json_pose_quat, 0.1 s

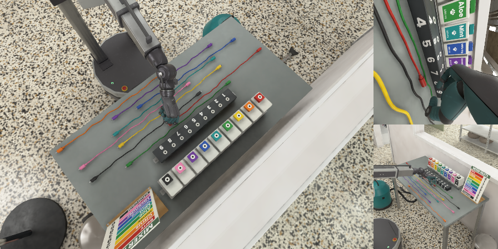R 770 -131 45, 5 -64 -76, 100 8 0, 7, tips 17 29 104, 18 66 105, 6 36 87, -9 32 78, -18 32 70. Base. Camera 1037 -233 948, -20 18 -96, 61 79 2
{"arm": {"position": [0.770, -0.131, 0.045], "rotation": [0.251, 0.638, 0.690, -0.234], "gripper": 0.007, "thumb": [0.017, 0.029, 0.104], "index": [0.018, 0.066, 0.105], "middle": [0.006, 0.036, 0.087], "ring": [-0.009, 0.032, 0.078], "little": [-0.018, 0.032, 0.070]}, "base": [0.000, 0.000, 0.000]}

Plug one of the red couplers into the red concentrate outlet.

{"arm": {"position": [0.777, -0.129, 0.035], "rotation": [0.253, 0.635, 0.692, -0.233], "middle": [0.005, 0.037, 0.087], "ring": [-0.009, 0.031, 0.078], "little": [-0.018, 0.032, 0.071]}}
